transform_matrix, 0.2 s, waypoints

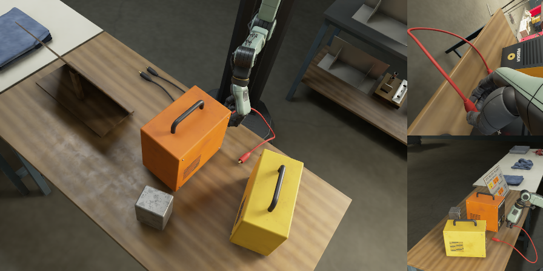R 502 -61 70, 14 -49 -86, 57 75 -33, 14, tips 20 44 147, 31 78 150, 9 75 149, -14 52 67. Base. Camera 1332 -81 1118, -56 -3 -83, -23 97 12
matrix: -0.807 0.573 0.142 0.502 0.446 0.749 -0.490 -0.061 -0.387 -0.332 -0.860 0.070; gripper: 0.014; thumb: 0.020 0.044 0.147; index: 0.031 0.078 0.150; middle: 0.009 0.075 0.149; ring: -0.014 0.052 0.067
base: 0.000 0.000 0.000

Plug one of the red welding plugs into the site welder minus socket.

matrix: -0.879 0.440 0.184 0.493 0.320 0.831 -0.456 -0.078 -0.353 -0.342 -0.871 0.068; gripper: 0.000; thumb: 0.023 0.068 0.137; index: 0.029 0.064 0.145; middle: 0.008 0.061 0.143
